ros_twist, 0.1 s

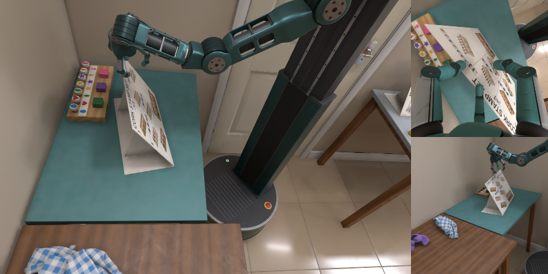R 486 -367 310, -31 -17 -93, -9 98 -15, 60, tips 0 -38 152, 33 19 152, -33 19 152. Base. Camera 848 364 919, -49 -42 -77, -78 61 16

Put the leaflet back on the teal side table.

twist: {linear: {x: 0.064, y: 0.022, z: 0.015}, angular: {x: 0.31, y: -0.28, z: -0.08}}
gripper: {position: 0.060}
thumb: {thumb_x: 0.000, thumb_y: 0.000, thumb_z: 0.000}
index: {index_x: 0.000, index_y: 0.000, index_z: 0.000}
middle: {middle_x: 0.000, middle_y: 0.000, middle_z: 0.000}
cmd_vel: {linear: {x: 0.000, y: 0.000}, angular: {z: 0.00}}
